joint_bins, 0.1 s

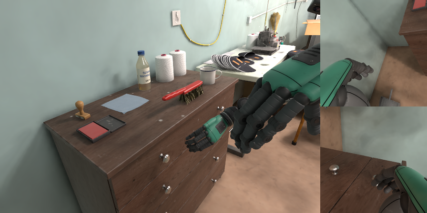R joints -2 33 5 83 84 -26 -124, 527 -426 62, 72 -40 -57, 49 87 0, 67, tips 15 6 125, 21 88 126, 4 88 125, -12 88 122, -27 89 109. L joints 64 4 -55 101 21 -109 60, 491 -70 351, -1 0 -100, -100 0 1, 96, tips 15 12 123, 21 -106 124, 4 -106 125, -13 -107 122, -28 -104 102. Torso joints 256. Camera 670 156 525, -3 -89 -46, -100 6 -6

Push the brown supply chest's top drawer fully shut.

121 128 129 137 121 130 137 184 128 128 128 128 128 128 128 128 128 128 128 128 128 128 128 128 128 128 128 128 128 128 255 128 128 128 128 128 128 128 128 128 128 128 128 128 128 128 128
